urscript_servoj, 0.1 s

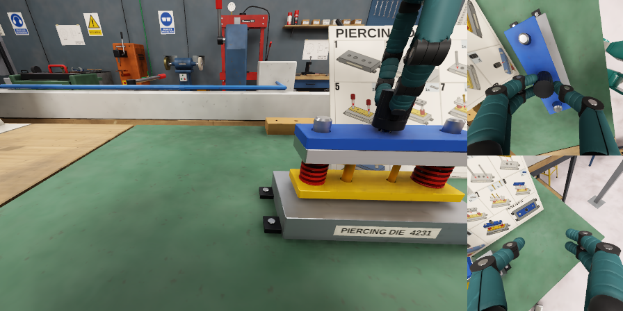R joints 125 71 -109 118 -120 51 -8, 575 -175 1073, 72 9 -69, 12 -99 0, 65, tips 0 -42 145, 12 40 147, -12 40 147. L joints 99 51 -69 100 -82 94 -92, 458 99 1017, 0 0 -100, -96 -29 0, 22, tips 0 19 146, 12 -20 146, -12 -20 147. Torso joints 470. Base. Head 46 26. Camera 172 66 1051, 63 65 -44, 72 -70 0
servoj([2.1736, 1.2377, -1.8960, 2.0563, -2.0950, 0.8960, -0.1397]) # right
rq_move(124) # right
set_thumb([0.000, -0.042, 0.145]) # right
set_index([0.012, 0.040, 0.147]) # right
set_middle([-0.012, 0.040, 0.147]) # right
servoj([1.7348, 0.8939, -1.2048, 1.7455, -1.4299, 1.6413, -1.6084]) # left
rq_move(210) # left
set_thumb([0.000, 0.019, 0.146]) # left
set_index([0.012, -0.020, 0.146]) # left
set_middle([-0.012, -0.020, 0.147]) # left
set_torso([0.470])
set_base([0.000, 0.000, 0.0000])
set_head([0.7999, 0.4507])

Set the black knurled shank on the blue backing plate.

servoj([2.1690, 1.2337, -1.8974, 2.0533, -2.0968, 0.8939, -0.1380]) # right
rq_move(122) # right
set_index([0.012, 0.041, 0.147]) # right
set_middle([-0.012, 0.041, 0.147]) # right
servoj([1.7207, 0.8919, -1.1933, 1.7429, -1.4377, 1.6500, -2.0908]) # left
rq_move(240) # left
set_thumb([0.000, 0.003, 0.140]) # left
set_index([0.012, -0.009, 0.143]) # left
set_middle([-0.012, -0.008, 0.143]) # left
set_head([0.7980, 0.4507])
